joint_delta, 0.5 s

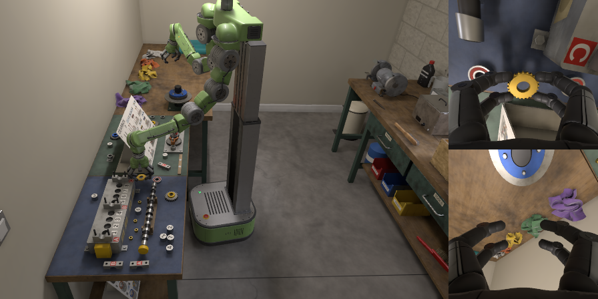R joints 62 -32 83 77 131 133 41, 282 -568 1127, 17 -33 -93, 88 47 -1, 52, tips 19 -34 134, 18 34 133, -18 34 134, -18 -34 134. L joints 15 14 25 44 149 99 -46, 539 324 832, 0 0 -100, 100 -1 0, 31, tips 19 24 130, 18 -23 130, -18 -23 130, -18 25 131. Torso joints 842. Base. Camera 482 1741 2023, -22 -78 -58, -97 23 5

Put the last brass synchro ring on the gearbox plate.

R500501499499500500501501t500500500i500500500m500500500r500501500 L479277726674353752382485t499492496i500511496m500511496r500485492 B500500500
